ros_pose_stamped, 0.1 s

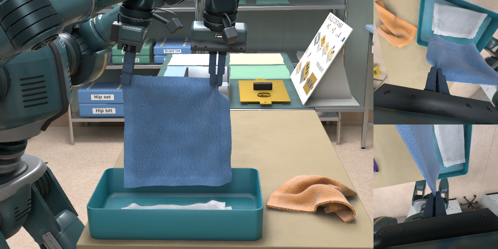R 316 12 291, -21 -4 -98, 37 -93 -4, 3. L 488 89 284, -13 17 -98, -93 -37 6, 4. Base. Camera 912 -1008 576, -39 86 -32, 91 40 -3
right_pose: {position: {x: 0.3156, y: 0.0118, z: 0.2908}, orientation: {x: -0.976, y: -0.192, z: 0.106, w: 0.001}}
right_gripper: {position: 0.0028}
left_pose: {position: {x: 0.4881, y: 0.0886, z: 0.2838}, orientation: {x: -0.822, y: 0.559, z: 0.104, w: 0.034}}
left_gripper: {position: 0.0036}
base: {forward: 0.0000, left: 0.0000, turn_left: 0.000}

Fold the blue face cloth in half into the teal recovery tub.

right_pose: {position: {x: 0.3171, y: 0.0067, z: 0.2738}, orientation: {x: -0.976, y: -0.189, z: 0.109, w: 0.013}}
right_gripper: {position: 0.0000}
left_pose: {position: {x: 0.4890, y: 0.0829, z: 0.2668}, orientation: {x: -0.819, y: 0.563, z: 0.104, w: 0.034}}
left_gripper: {position: 0.0005}
base: {forward: 0.0000, left: 0.0002, turn_left: 0.000}
